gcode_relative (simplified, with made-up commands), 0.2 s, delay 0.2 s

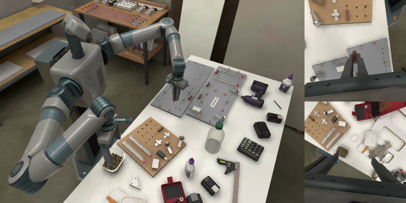R 424 -399 1164, 0 0 -100, 18 -98 0, 122. L 571 186 969, 0 0 -100, -93 37 0, 13. Base. Camera 750 -828 1971, -23 67 -71, 95 30 -2

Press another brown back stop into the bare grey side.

T1 G91 G1 X0.0 Y0.4 Z0.1
T2 G91 G1 X14.9 Y44.7 Z-0.2 A-0.2 B0.1 C0.9 S0.0
